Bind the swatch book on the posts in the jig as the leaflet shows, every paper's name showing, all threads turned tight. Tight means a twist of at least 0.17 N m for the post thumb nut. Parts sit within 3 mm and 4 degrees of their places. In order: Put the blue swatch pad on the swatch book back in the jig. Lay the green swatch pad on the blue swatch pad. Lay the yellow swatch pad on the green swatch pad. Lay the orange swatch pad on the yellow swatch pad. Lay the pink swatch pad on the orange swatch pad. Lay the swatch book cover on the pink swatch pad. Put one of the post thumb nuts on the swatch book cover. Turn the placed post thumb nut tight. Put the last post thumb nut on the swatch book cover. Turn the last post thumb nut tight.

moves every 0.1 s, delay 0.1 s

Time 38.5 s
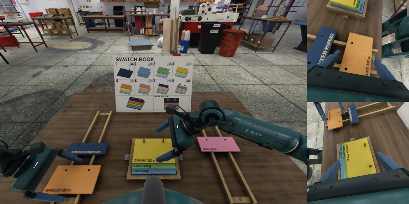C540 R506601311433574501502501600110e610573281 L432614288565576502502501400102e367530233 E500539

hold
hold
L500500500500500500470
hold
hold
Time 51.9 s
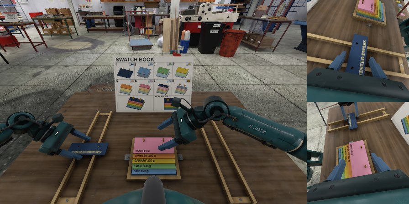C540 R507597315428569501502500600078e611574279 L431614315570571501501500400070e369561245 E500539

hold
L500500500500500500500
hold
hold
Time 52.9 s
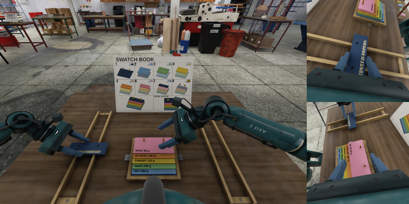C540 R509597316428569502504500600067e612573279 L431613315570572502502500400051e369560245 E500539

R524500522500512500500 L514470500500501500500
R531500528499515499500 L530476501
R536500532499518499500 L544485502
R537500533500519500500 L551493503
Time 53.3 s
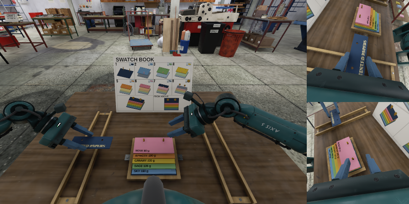C540 R520597326430570516524501597048e617571275 L441602315570572501501500400051e369560247 E500539

R537500532500519500500 L553498503
R537500533500518499500 L553499502
R538502533500518499500 L552499502500499500500
R538502532500519499500 L552500502
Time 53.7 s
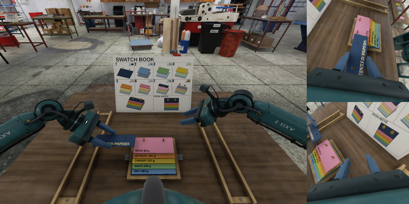C540 R537596340438570535550501587048e622567269 L465601316570571500501500400051e377572258 E500539

R538503532500519499500 L552500502
R538503532500519499500 L551499502
R539504532500519499500 L548499502
R539504532500518499500 L540500502
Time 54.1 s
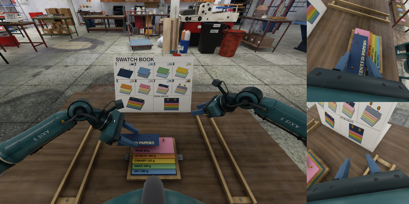C540 R554598354451571551573501569048e624566266 L488601317570571500501500400051e389582272 E500539

R538504531500518500500 L530501502
R538505531500519500500e498498505 L518504501
R538506531500519499500 L508506500
R539506531500519498500 L502504500
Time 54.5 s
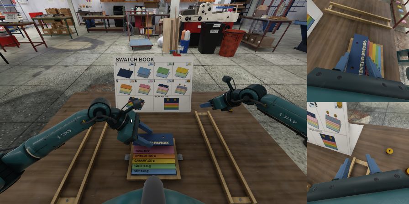C540 R571600368467571562589501546048e623565268 L499603318570571501501500400051e399586280 E500539

R539507530500518499500
R537508529500518499500 L500500500
R533509528500516499500
R523514524500511499500
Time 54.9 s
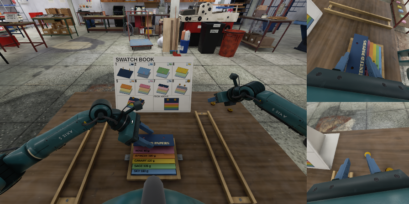C540 R588603381486572568598501520048e620567272 L499603318570571501501500400051e400586279 E500539

R513519518500507499500
R505516511
R500510506
R499505502
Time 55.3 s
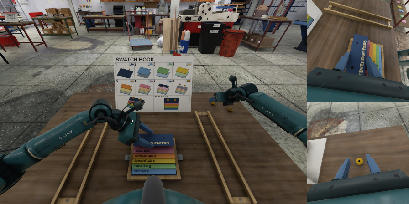C540 R593610388492572569599500511048e615569278 L499603318570571501501500400051e400586279 E500539

hold
R500501500
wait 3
L500501500
L500502500501499500500
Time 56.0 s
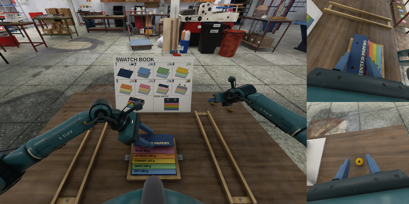C540 R593611388492572569599500511048e614570278 L499603318570571501501500400051e400586279 E500539

L500504500
L500505500
L499505500
L500505500
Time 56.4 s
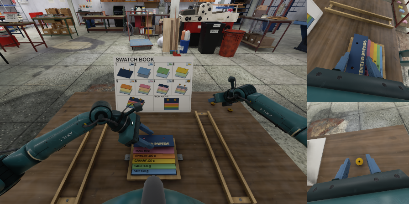C540 R593611388492572569599500511048e614570278 L499605318570571502502501400051e400587279 E500539

L500506500
L500505500
L500505500
L500505500
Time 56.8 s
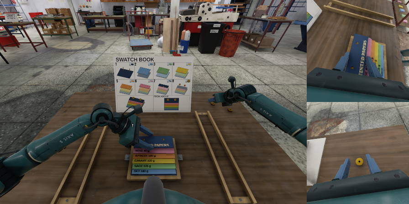C540 R593611388492572569599500511048e614570278 L499607318570571502502501400051e400587278 E500539

L500500500
hold
hold
hold
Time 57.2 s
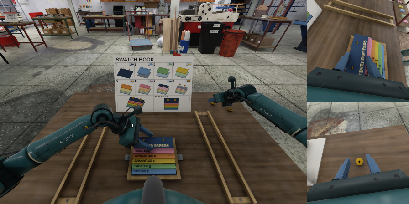C540 R593611388492572569599500511048e614570278 L499608318570571502502501400051e399588278 E500539

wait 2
L500500500500500500511
R500501500
R500502501
R500505501
R500507502 L500499500
R500508501 L500494500
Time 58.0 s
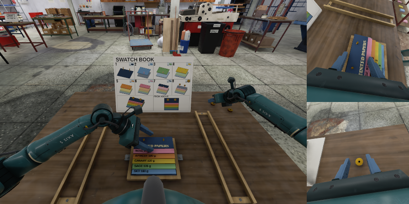C540 R593612389492572569599500511048e614570278 L499608318570571502502501400062e399588278 E500539

R500507501 L499487500
R500506500 L494479500
R500506500 L489476500
R500504500 L489481500
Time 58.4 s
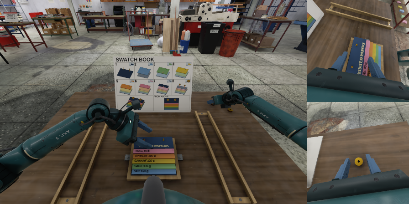C540 R593616389492572569599500511048e613572279 L497601318570571502502501400062e399586279 E500539

R500502500 L491490500
L495495500
hold
hold
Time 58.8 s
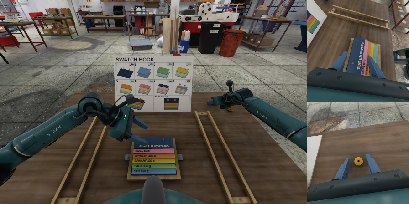C540 R593616389492572569599500511048e613572279 L494596318570571502502501400062e396583279 E500539

R500500500500500500464
hold
hold
hold
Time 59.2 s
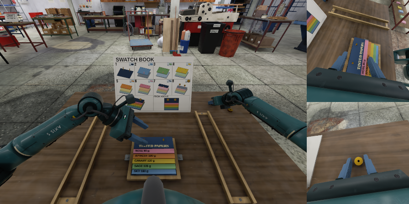C540 R593616389492572569599500511031e613572279 L494596318570571502502501400062e396583279 E500539

hold
hold
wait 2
R501495498 L495500499
R500489495 L489499498
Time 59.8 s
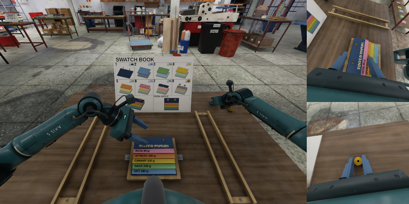C540 R593616389492572569599500511024e613572279 L494596318570571502502501400062e396583279 E500539

R496480490500498500500 L481496496
R491475483500495500500 L472495495501501500500
R480477475500490500500 L463494493
R468484469500486500500 L458493492
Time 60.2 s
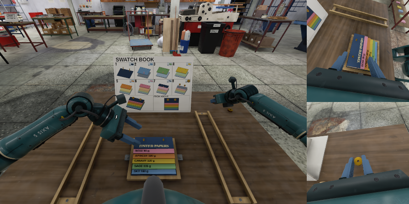C540 R591609385490572569599500515024e617569275 L486595316570571502502501400062e389580274 E500539

R462488466500483501500 L458493492
R461492466499482501500 L462494492
R460493466499482501500 L469495493
R459493465499481500500 L475496495
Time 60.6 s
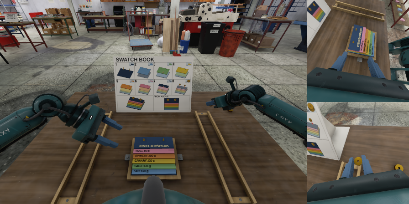C540 R576603371474572564593500538024e623566268 L468592313570571502502502400062e377571261 E500539

R459494464499481500500 L484497498
R459495464500482500500 L491498499
R459496464500483501500 L496499499
R459497464499483501500 L498500500
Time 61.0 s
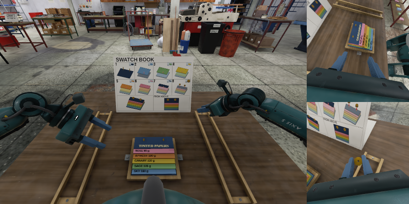C540 R558600355458572555579499561024e625565265 L460590312570571502502502400062e373566255 E500539

R460498463499483500500
R460498463500484500500
R460498464500484501500
R460499464500484501500e494503509
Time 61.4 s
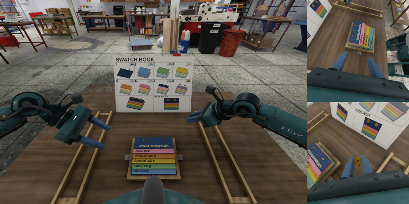C540 R540599339446573543561499579024e624566265 L460590311570571502502502400062e373565255 E500539

R462500465500485500500e492505511
R465500468500487500500
R472502473500490500500
R479505480500494500500
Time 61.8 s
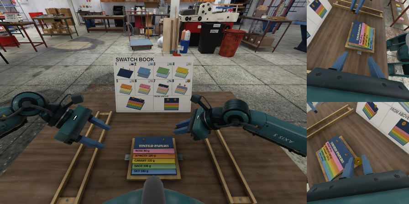C540 R523598324438572530542500591024e621569269 L460590311570571502502501400062e373565255 E500539

R486506487
R493505493499499501500
R497503497
R499502499500500500500
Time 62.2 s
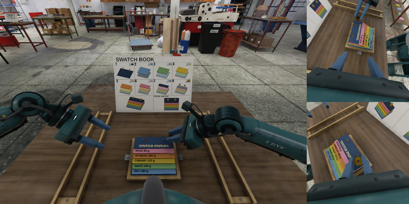C540 R517601318436572526537500593024e618572271 L460590311570571502502502400062e373565255 E500539

hold
hold
hold
R499500501
R497500502
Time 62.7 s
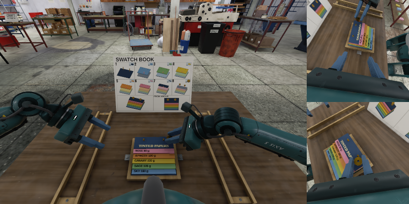C540 R516601318436572526537500593024e618573271 L460590311570571502502502400062e373565255 E500539

R495500502
R495500502
R495501502
R495501502
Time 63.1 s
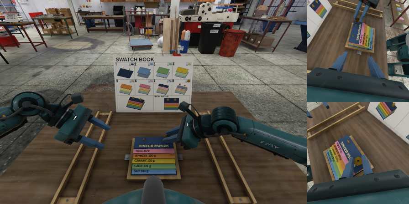C540 R514601318436572526537500593024e617574273 L460590311570571502502501400062e373565255 E500539

R495500502
R495500502
R495501501
R495501502
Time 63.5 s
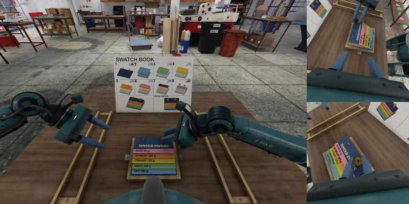C540 R512602319436572525537500593024e615575275 L460590311570571502502502400062e373565255 E500539

R496501502
R498503501
R500504500
R501505499
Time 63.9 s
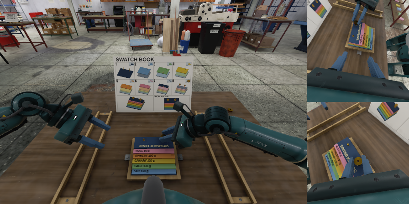C540 R511603320436572526537500593024e613576276 L460590311570571502502502400062e373565255 E500539

R501505500
R500505500
R500504500
hold
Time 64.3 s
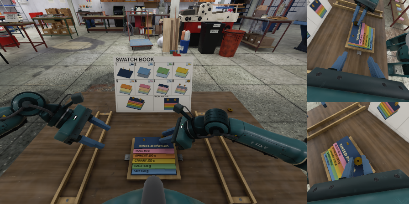C540 R511604320436572526537500593024e613577275 L460590312570571502502502400062e373565255 E500539

R500500500500500500500
hold
hold
hold
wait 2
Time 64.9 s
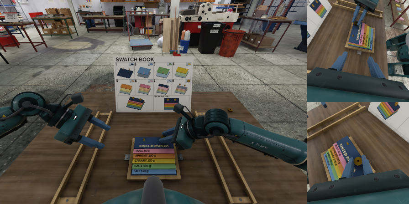C540 R511604320436572526537500593024e613576275 L460590312570571502502501400062e373565255 E500539

R500500500500500500515
hold
hold
hold
R499500500499500499500
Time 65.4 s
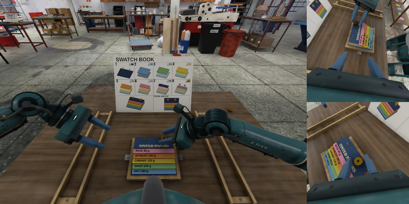C540 R511604320436572526537500593039e613576275 L460590311570571502502502400062e373565255 E500539

R500500500498500496500
R501501500497500493500
R501501500496500489500
R501501500495500486500
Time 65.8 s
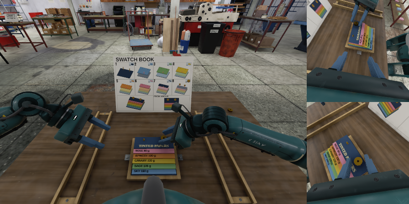C540 R511604320440576524537500593039e612576277 L460590311570571502502502400062e373565255 E500539

R501501500494500484500
R501501500494500483500
R501500500494500484500
R502501499493500484500
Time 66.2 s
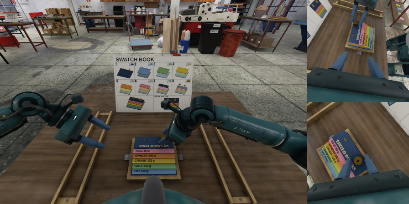C540 R511605320459590517537500593039e603573288 L460590311570571502502502400062e373565255 E500539

R502501500494500484500
R501500500494500484500
R501500500494500484500
R501500500495500485500
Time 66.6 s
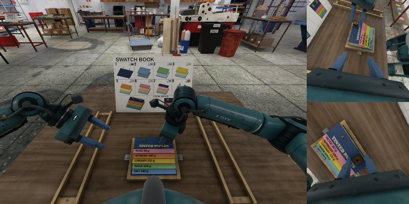C540 R512605319481598507537501593039e592568297 L460590311570571502502502400062e373565255 E500539

R501500499496500488500e482489512
R501500500497500492500
R501501500e495489505
R500501500500500499500e500490503
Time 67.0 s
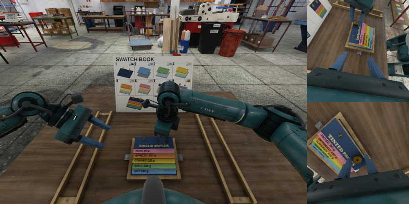C540 R512605319499600500537500593039e584564303 L460590311570571502502501400062e373565255 E500539

Re501495501
hold
hold
hold
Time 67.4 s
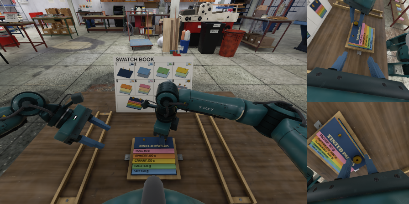C540 R512605319500600500537500593039e584562303 L460590311570571502502502400062e373565255 E500539

R500500500499479500500
R500500500499458500500
R500500500500451500500
R500501499500451500500
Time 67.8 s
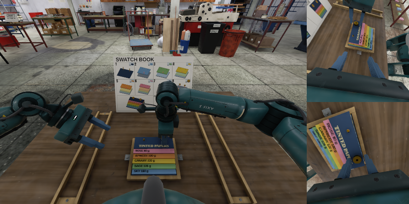C540 R512605319500600500497500600039e584560304 L460590311570571502502501400062e373565255 E500539

R500500500499451500500
R500500500499450499500
R500500500499451499500
R500500500499451500500
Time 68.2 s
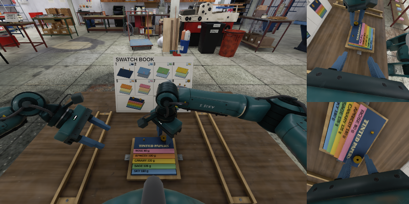C540 R512606319501600500430501571039e585557304 L460590311570571502502501400062e373565255 E500539

R500501500499450500500
R500501500499451500500
R499500500499451500500
R500500500500450500500
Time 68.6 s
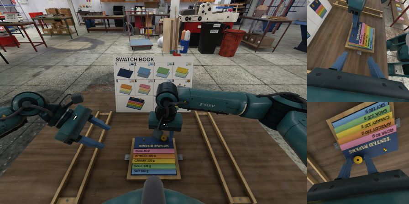C540 R512606319500600499400500504039e585555305 L460590311570571502502502400062e373565255 E500539

R500500499500450500500
R500500499499451500500
R500500500499451500500
R500501501499454500500
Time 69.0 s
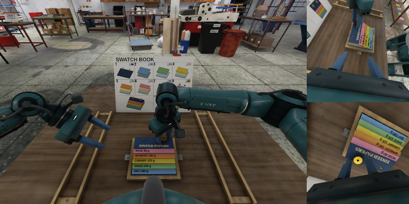C540 R512606319500600499424500434039e585553305 L460590312570571502502502400062e373565255 E500539

R500501500500471499500
hold
R500499500500499500500
R500500500500500500473
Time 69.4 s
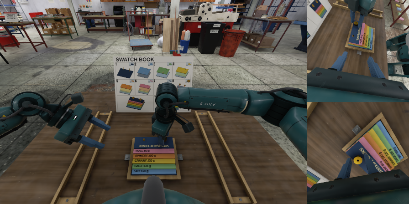C540 R512606319501600500452500413039e585552305 L460590311570571502502502400062e373565255 E500539

R500500500
hold
hold
R500500500500504500500
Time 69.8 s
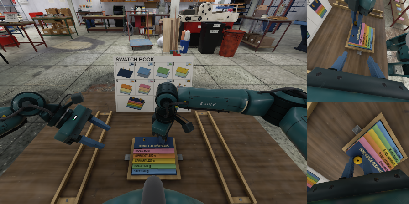C540 R512606319501600500452500412023e585552305 L460590311570571502502502400062e373565255 E500539

R500500500500523500500
R500500500501544501500
R500500500501553501500
R500500500501555500500
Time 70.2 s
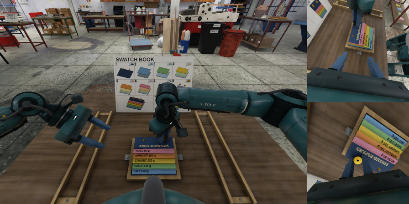C540 R512606319500600500419500442023e585553305 L460590311570571502502501400062e373565255 E500539

R500500500501555500500
R500500500501554500500
R500500500501554500500
R500500500501555500500
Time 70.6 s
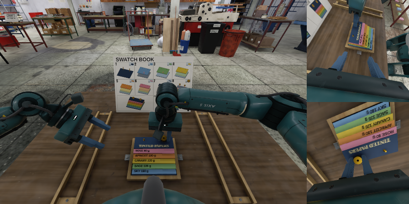C540 R512606319500600499402500521023e585555305 L460590311570571502502501400062e373565255 E500539

R500500500501555500500
R500500500501555500500
R500500500501555500500
R499500500501555500500
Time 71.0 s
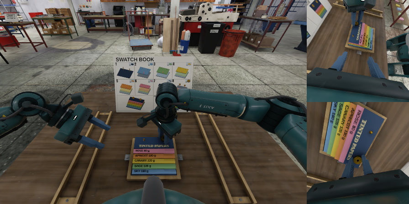C540 R512606319500600499450501587023e585558304 L460590311570571502502501400062e373565255 E500539

R499500500501555500500
R500500500501555500500
R500500500502555500500
R500499500502555500500
